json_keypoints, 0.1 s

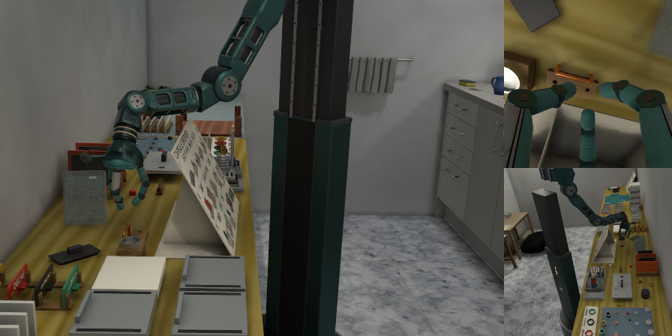R 562 -77 102, -2 -1 -100, -87 -50 2, 33, tips 0 -25 152, 21 12 152, -22 13 152. Base. Camera 1470 1143 620, -72 -63 -27, -66 75 3
{"arm": {"points": [564.1, -75.3, 222.1, 585.2, -63.2, 101.6, 539.1, -89.8, 102.6], "thumb": [0.0, -24.9, 152.3], "index": [21.3, 12.3, 152.3], "middle": [-21.8, 12.6, 152.2]}, "base": [0.0, 0.0, 0.000]}

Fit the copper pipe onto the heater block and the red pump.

{"arm": {"points": [573.9, -66.4, 214.9, 599.3, -58.3, 94.9, 548.1, -74.9, 95.0], "thumb": [0.0, -25.0, 152.2], "index": [21.6, 12.3, 152.3], "middle": [-22.3, 13.2, 152.4]}, "base": [-0.2, 0.0, 0.000]}
